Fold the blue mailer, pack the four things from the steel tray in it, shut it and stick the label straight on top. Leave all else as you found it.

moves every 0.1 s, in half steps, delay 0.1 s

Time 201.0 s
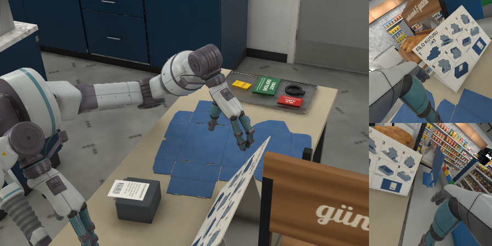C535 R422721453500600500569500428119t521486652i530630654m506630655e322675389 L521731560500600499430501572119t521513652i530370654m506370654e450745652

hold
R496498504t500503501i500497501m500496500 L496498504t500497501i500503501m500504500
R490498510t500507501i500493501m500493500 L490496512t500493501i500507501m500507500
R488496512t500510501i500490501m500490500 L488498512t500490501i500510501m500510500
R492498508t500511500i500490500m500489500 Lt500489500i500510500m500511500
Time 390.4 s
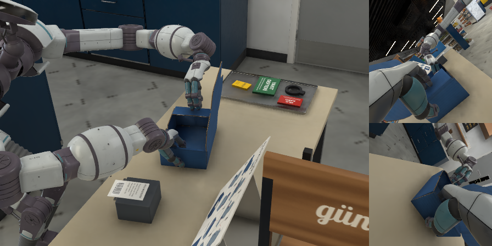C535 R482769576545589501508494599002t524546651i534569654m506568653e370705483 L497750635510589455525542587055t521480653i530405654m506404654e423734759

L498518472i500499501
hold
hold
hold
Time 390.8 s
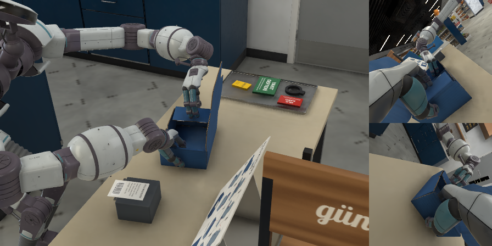C535 R482769576545589501508494599002t524546651i534569654m506568653e370705483 L495753630512591461525535590056t521480653i530403655m506404654e426732755

L502516494516496498500t500499500i500503499m500501500
L502524492532492494500t500495500i500507499m500505500
L504524492538492490500t500492501i500505500m500508501
L506522496536492488500t500501500i500499500m500510500
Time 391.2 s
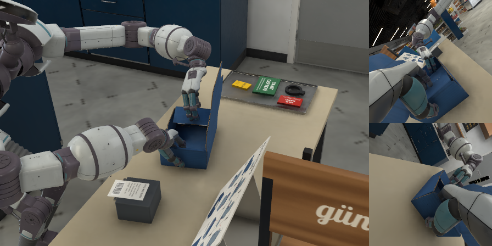C535 R482769576545589501508494599002t524546651i534569654m506568653e370705483 L495755629516595474522523595051t521478653i530407654m506407654e428729754

L504524498528494486500t500503500i500498500m500511500
L502526500518494486500t500495499i500505499m500502499
L502530504508496486500e492490516
L504530506502498486500e488500520
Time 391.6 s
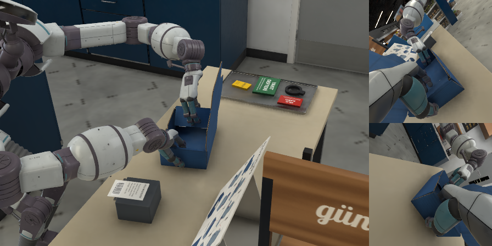C535 R482769576545589501508494599002t524546651i534569654m506568653e370705483 L495759630526596491519504598043t521476653i530409654m506415654e430723752

L502530506498500486500t500495500i500503500
L502530506498502486500i500503500m500501500
L502528504496502486500t500497500
L502526504494502486500t500498500i500503500m500502500
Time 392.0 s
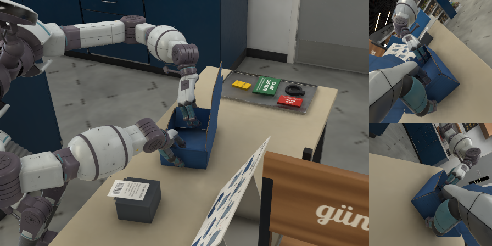C535 R482769576545589501508494599002t524546651i534569654m506568653e370705483 L496764632536593490520503598035t522469653i530413654m506414654e427724756

L502518504t500498500i500503500m500502500
Lt500498500m500502500
Lt500497499i500504499m500503500
R504506498500500500500 L504504498t500496499i500505499
